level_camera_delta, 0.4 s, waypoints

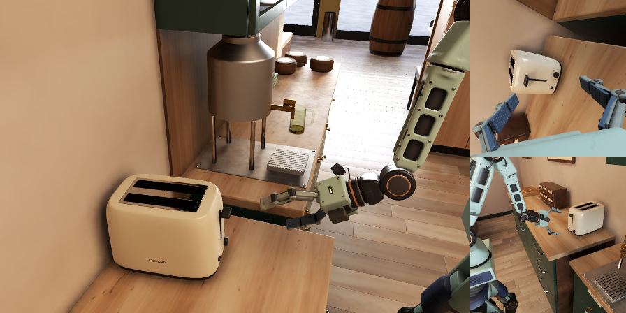R 98 569 677, -86 48 16, 50 76 41, 138. Camera 711, 0 51 86, 100 -1 0

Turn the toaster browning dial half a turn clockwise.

R476538507503500513453
